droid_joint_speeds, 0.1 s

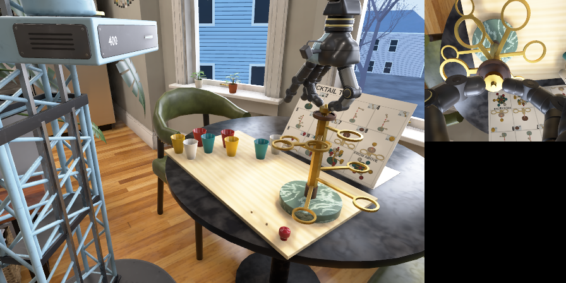R joints -64 86 -84 116 -90 -84 7, 652 133 310, 0 0 -100, -53 85 0, 22, tips 0 -25 158, 30 106 171, 0 19 161, -30 106 171. Torso joints 727. Base. Camera 452 -563 513, -11 91 -41, 99 12 -1

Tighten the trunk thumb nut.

[-0.01, -0.03, 0.04, 0.02, 0.04, 0.07, 1.57, 0.96, 0.000, 0.010, -0.010, 0.000, -0.019, 0.011, 0.000, -0.020, -0.010, 0.000, 0.000, 0.000, 0.009, 0.000, 0.000, 0.00]
